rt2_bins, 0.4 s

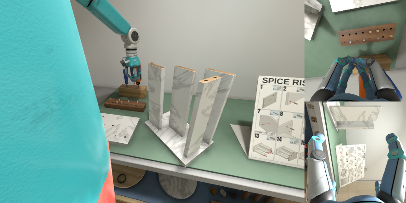R 351 -80 167, 59 80 -1, 57 -41 71, 126, tips 0 -86 115, 86 0 115, 0 86 115, -86 0 115. L 357 671 182, 1 1 -100, -99 11 0, 2, tips 0 7 122, 7 0 122, 0 -8 122, -8 0 123. Base. Head 59 30. Camera 122 78 399, 45 74 -50, 86 -52 0

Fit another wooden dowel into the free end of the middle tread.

0 128 128 128 128 128 128 0 128 128 128 128 128 128 128 128 128 128 128 128 170 77 167 128 128 111 255 128 128 128 128 128 128 128 128 128 128 128 128 128 128 128 128 128
